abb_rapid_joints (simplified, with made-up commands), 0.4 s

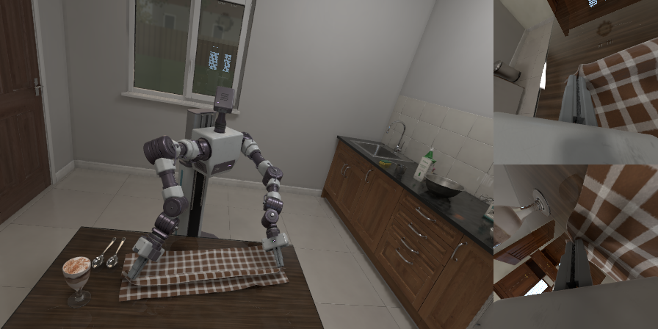R joints -45 123 -5 95 -48 -26 -62, 401 -724 39, 12 -72 -69, 3 70 -72, 2. L joints 76 -12 -97 46 -15 -25 -123, 737 -242 40, 73 -49 -47, -68 -49 -55, 2. Torso joints 580. Camera 1066 -1094 832, -54 75 -38, 76 63 18
T_ROB_R: MoveAbsJ [-45.0,123.2,-5.4,95.1,-48.4,-25.9,-62.2], v10, fine, tool0;
T_ROB_R: g_MoveTo 2.3;
T_ROB_L: MoveAbsJ [76.2,-12.2,-96.6,45.9,-15.4,-24.8,-123.2], v10, fine, tool0;
T_ROB_L: g_MoveTo 2.0;
Set_torso [580.1];

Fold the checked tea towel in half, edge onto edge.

T_ROB_R: MoveAbsJ [-51.5,123.3,-2.7,92.0,-45.3,-28.5,-62.0], v80, fine, tool0;
T_ROB_R: g_MoveTo 4.9;
T_ROB_L: MoveAbsJ [75.1,-18.4,-96.6,33.8,-17.2,-21.6,-123.8], v150, fine, tool0;
T_ROB_L: g_MoveTo 0.0;
